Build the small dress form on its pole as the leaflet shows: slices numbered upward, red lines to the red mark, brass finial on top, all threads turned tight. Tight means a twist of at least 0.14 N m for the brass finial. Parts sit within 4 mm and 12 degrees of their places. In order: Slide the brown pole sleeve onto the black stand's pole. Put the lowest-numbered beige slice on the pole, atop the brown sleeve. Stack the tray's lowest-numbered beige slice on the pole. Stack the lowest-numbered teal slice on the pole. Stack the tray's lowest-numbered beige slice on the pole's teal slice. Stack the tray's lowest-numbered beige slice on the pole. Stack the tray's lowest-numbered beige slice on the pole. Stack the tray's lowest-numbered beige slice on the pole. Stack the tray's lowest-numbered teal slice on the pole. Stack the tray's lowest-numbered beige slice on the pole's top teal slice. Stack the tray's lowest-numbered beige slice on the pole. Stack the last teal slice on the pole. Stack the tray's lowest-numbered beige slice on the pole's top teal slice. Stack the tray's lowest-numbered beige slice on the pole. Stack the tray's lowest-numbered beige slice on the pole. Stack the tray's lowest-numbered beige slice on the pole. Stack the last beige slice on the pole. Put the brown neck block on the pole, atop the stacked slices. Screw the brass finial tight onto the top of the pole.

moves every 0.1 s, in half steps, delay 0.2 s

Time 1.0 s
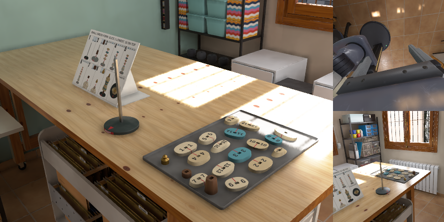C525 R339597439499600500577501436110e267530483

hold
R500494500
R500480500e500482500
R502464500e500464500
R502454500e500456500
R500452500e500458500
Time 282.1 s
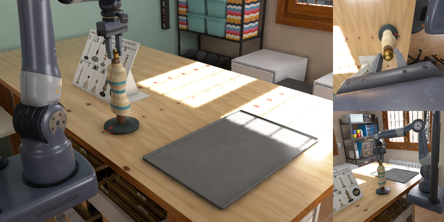C525 R448590560500600499461499408036e414515484

R500500498500386500500
R500500498500386500500
R500500498500384500500
R500498498500384500500
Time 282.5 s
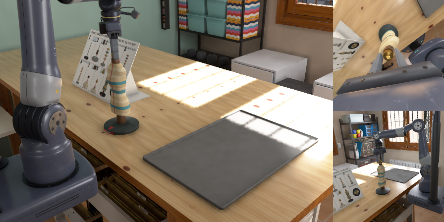C525 R448590560500600499556499417036e414515484

R500498498500386500500
R502500498500384500500
R502500498500384500500
R500500498500384500500
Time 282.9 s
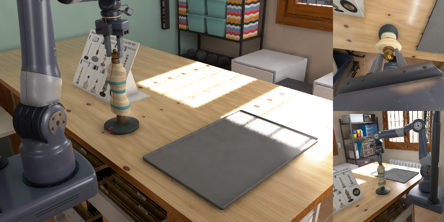C525 R448590560500600499600500490036e414515484

R500498498500386500500
R500498498500386500500
R500500498500386500500
R500500498500384500500
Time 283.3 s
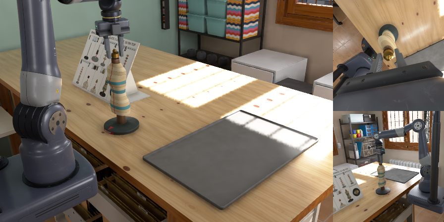C525 R448590560500600499579501562036e414515484

R500500498500386500500
R500498498500384500500
R500498498500382500500
R502498498500384500500
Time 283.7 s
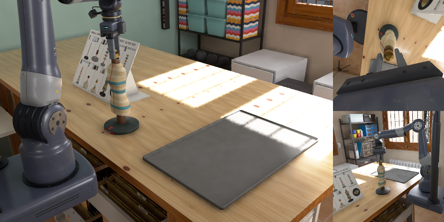C525 R448590560499600499502501600036e415515484

R502500498502388500500
R500500498502424500500
R500498498500470500500
hold
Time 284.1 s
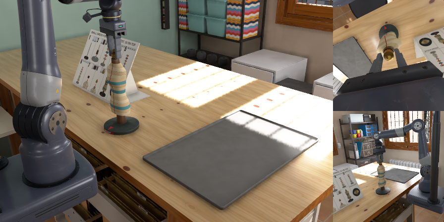C525 R448590560500600499428500569036e414515484

R500500498
R500500498500502500477
hold
hold
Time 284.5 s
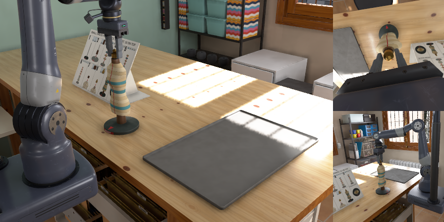C525 R448590560500600499423501564036e415515484

hold
R500498498502502500500
R500498498502540500500
R500498496500586500500
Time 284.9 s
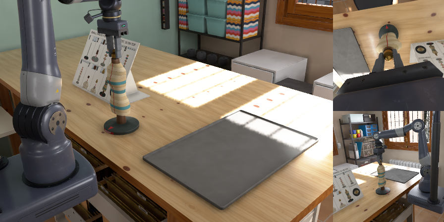C525 R448590560500600499424500565026e414515484

R500500496500610500500
R500500496500616500500
R500500496500614500500
R500500496500616500500
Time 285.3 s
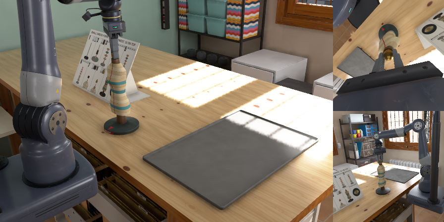C525 R448590560500600499489501599026e414515484

R500500496500616500500
R500500498500616500500
R500500496500616500500
R500500496500614500500
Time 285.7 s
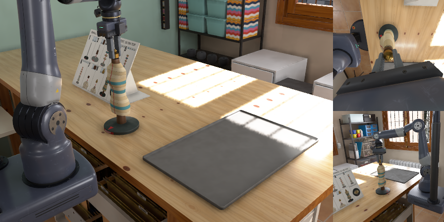C525 R448590560500600499577501563026e414515484

R500500496500614500500
R500500496500616500500
R500500496500618500500
R500500496500618500500
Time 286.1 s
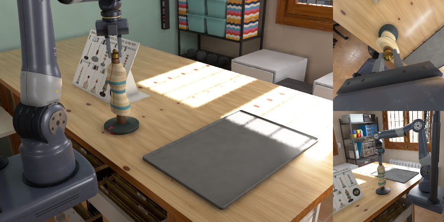C525 R448590560500600499598500482026e414515484

R500500496500616500500
R500500496500616500500
R500500496500616500500
R500500496500616500500
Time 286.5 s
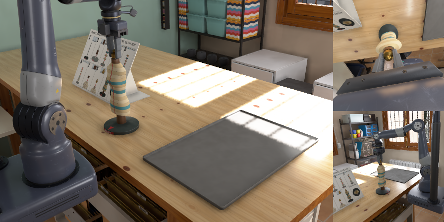C525 R448590560500600499557499418026e414515484

R500500496500616500500
R500500496500616500500
R500500496500616500500
R500500496500616500500
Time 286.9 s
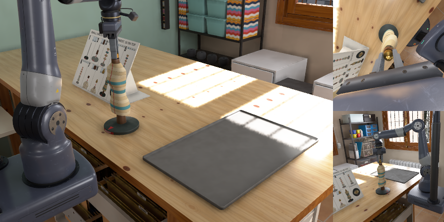C525 R448590560500600499463499407026e414515484

R500500496500616500500
R500500496500616500500
R500500496500616500500
R500500496500614500500
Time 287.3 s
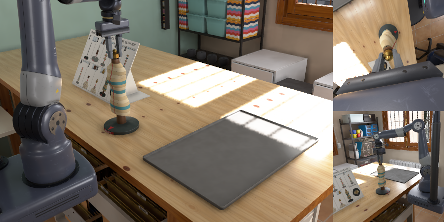C525 R448590560500600499409499459026e414515484

R500500496500576500500
R500500496500530500500
hold
hold
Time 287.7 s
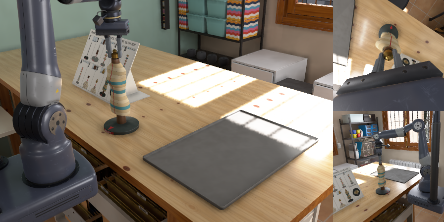C525 R448590560500600499401500515026e414515484

R500500496500500500510
hold
hold
hold
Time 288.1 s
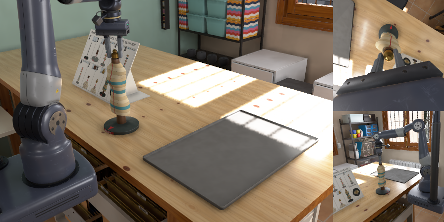C525 R448590559500600499401500515036e414515484

R502498500500496500500
R502498500500460500500
R500500498500414500500
R500500498500390500500
R500498498500386500500
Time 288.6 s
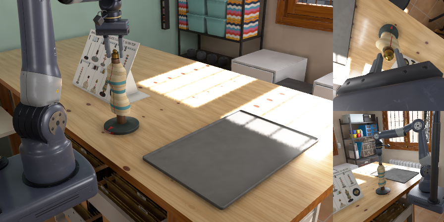C525 R448590560500600499402500482036e415515484

R500498498500384500500
R500500498500384500500
R500500498500384500500
R500500498500384500500
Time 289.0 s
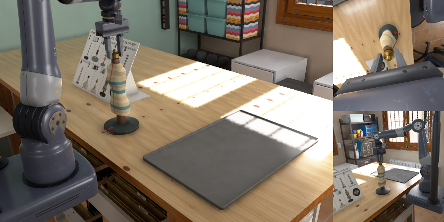C525 R448590560500600499441499419036e414515484

R500498498500384500500
R500498498500384500500
R502498498500384500500
R502500498500386500500
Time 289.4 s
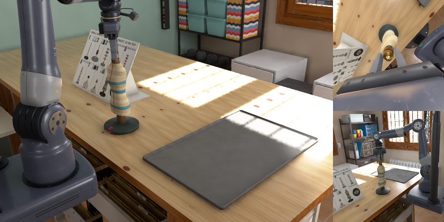C525 R448590560500600499526499403036e414515484

R500500498500384500500
R500500496500384500500
R500498498500384500500
R500498498500384500500
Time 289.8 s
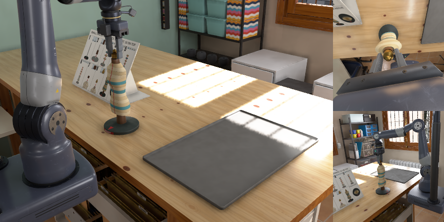C525 R448590560500600499591500458036e414515484

R500500498500386500500
R500500498500386500500
R500500498500384500500
R500498498500384500500
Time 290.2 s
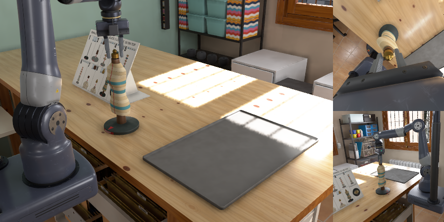C525 R448590560500600499590501543036e414515484

R500498498500386498500
R502500498500384498500
R500500498500384500500
R500500498500384500500
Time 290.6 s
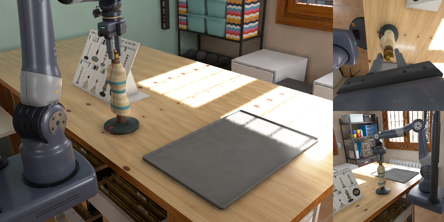C525 R448590560500600499514501599036e414515484

R500498498500384500500
R500498498500386500500
R502498498500424500500
R502500498500472500500
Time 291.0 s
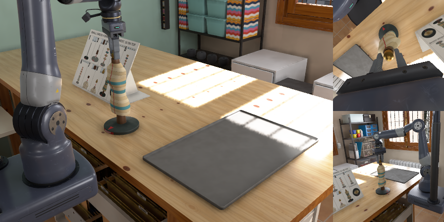C525 R448590560500600499440501580036e414515484

hold
hold
R500498498500500500478
hold
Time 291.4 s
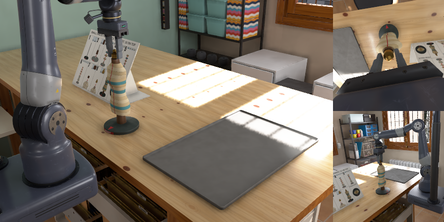C525 R448590560500600499423501564036e415515484

hold
hold
R500500496500504500500
R500500496500540500500
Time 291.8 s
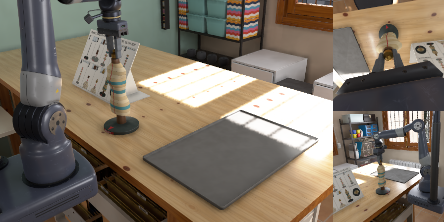C525 R448590560500600499424501564026e415515484

R500500496500586500500
R500500496500610500500
R500500496500616500500
R500500498500616500500
